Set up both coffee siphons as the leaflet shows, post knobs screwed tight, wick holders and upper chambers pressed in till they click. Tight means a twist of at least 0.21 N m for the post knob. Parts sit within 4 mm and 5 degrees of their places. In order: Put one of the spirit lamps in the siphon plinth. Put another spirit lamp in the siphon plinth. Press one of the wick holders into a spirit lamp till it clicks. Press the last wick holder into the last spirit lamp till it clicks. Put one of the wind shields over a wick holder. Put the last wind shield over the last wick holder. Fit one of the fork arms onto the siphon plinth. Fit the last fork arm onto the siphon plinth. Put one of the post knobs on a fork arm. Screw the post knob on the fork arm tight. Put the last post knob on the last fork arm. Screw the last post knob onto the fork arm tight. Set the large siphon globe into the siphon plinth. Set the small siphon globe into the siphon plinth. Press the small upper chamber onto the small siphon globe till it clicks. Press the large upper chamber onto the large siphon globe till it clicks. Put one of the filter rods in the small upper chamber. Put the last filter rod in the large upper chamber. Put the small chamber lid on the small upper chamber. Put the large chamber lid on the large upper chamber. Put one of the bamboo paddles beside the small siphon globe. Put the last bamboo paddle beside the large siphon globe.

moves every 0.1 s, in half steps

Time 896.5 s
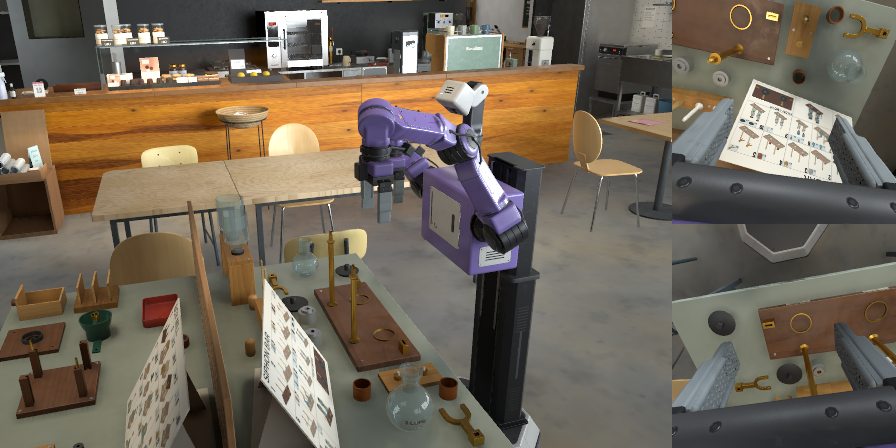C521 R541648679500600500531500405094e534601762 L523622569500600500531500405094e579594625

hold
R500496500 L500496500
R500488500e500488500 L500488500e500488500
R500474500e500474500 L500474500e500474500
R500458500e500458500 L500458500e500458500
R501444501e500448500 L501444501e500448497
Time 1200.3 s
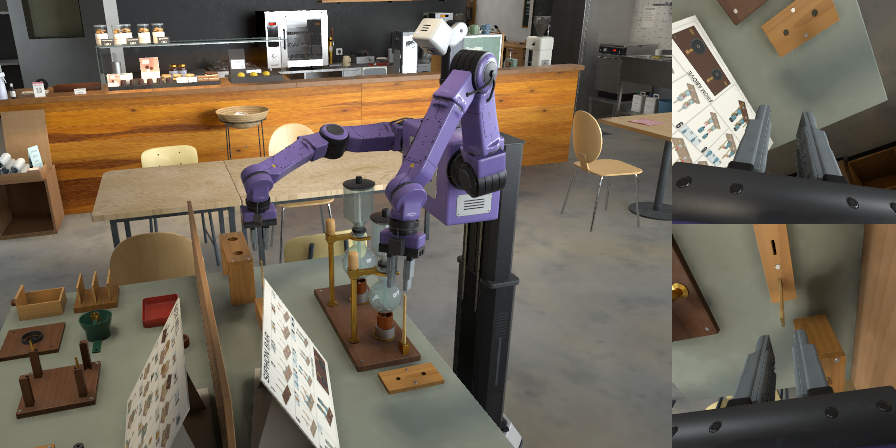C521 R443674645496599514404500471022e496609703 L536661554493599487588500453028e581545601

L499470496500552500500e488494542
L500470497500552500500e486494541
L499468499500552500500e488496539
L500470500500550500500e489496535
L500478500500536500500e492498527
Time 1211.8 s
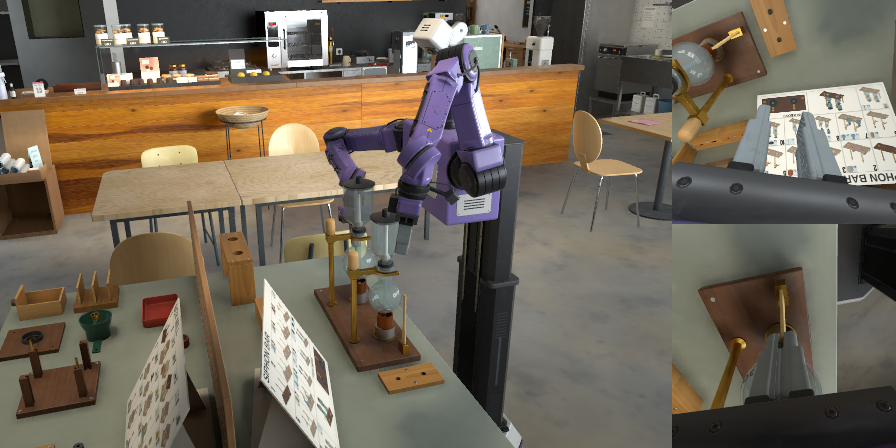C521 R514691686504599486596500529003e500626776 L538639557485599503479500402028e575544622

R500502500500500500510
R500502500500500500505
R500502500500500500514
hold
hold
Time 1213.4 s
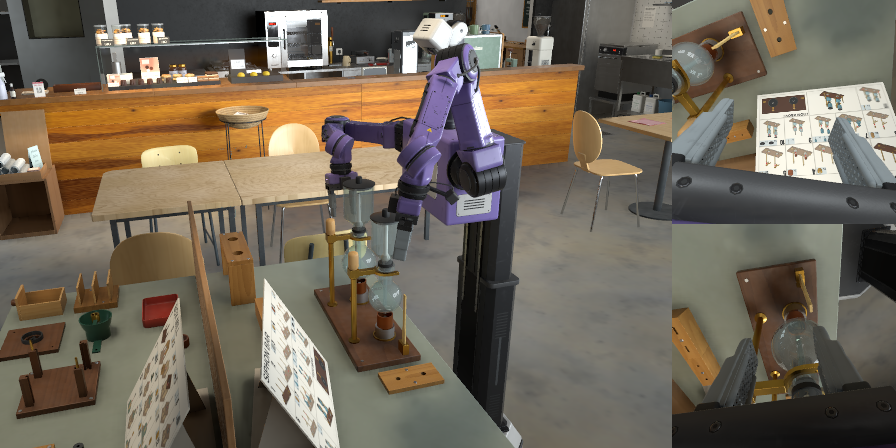C521 R502662685504599486594501534068e499615777 L537639557485599503479500402094e575544622

R404388498501488499500
R402390499500488500514
R399394507500488500500
R396402516500488500511
R399418533500488500500
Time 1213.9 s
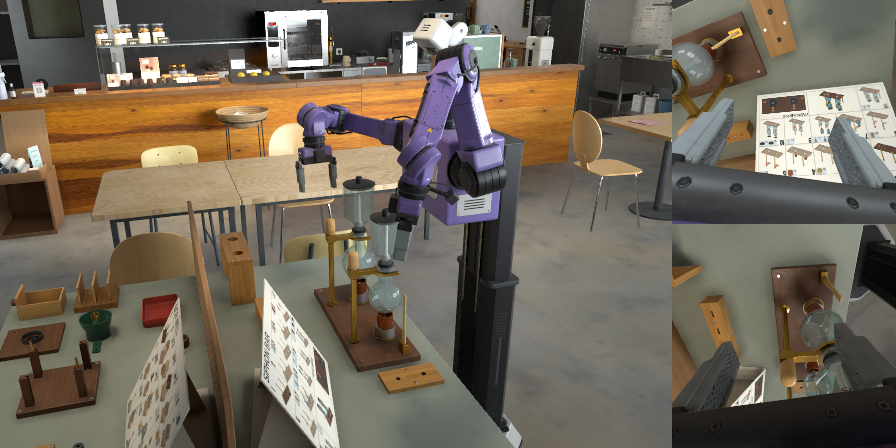C521 R483641686506599487591500542094e498605774 L537639557485599503479500402094e575544622

R407440544500490500500
R435464539
R464482526500496500500
R486492511
hold
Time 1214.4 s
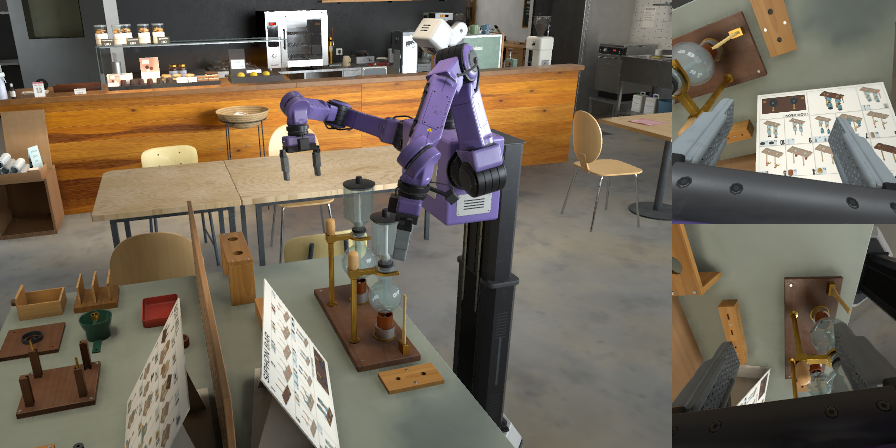C521 R472635692507599487589500546094e499601775 L537639557485599503479500402094e575544622

hold
hold
hold
hold
hold
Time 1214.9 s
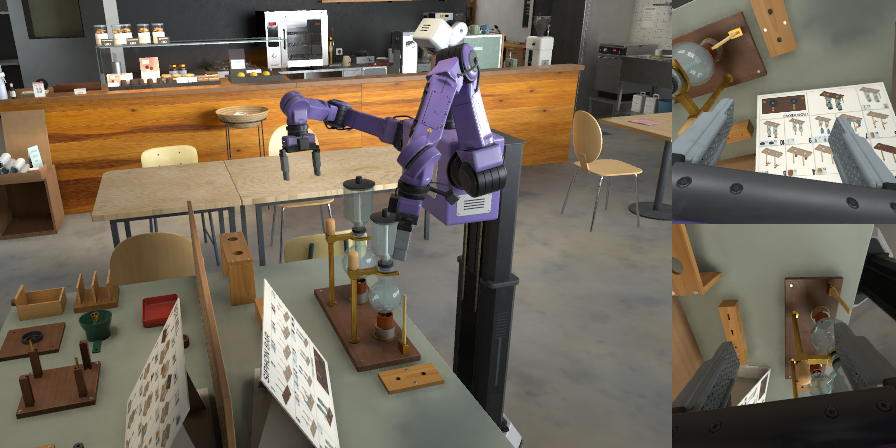C521 R472635692507599487589500545094e499601775 L537639557485599503479500402094e575544622

hold
hold
hold
hold
hold
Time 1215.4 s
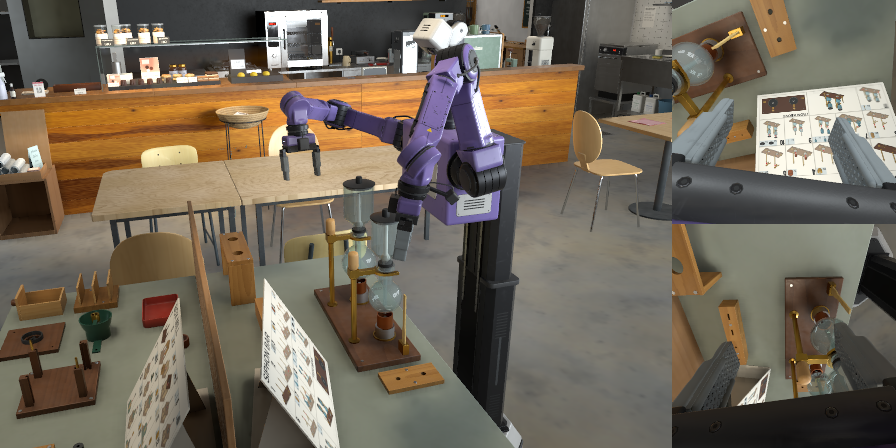C521 R472635692506599487589500545094e499601775 L537639557485599503479500402094e575544622

done
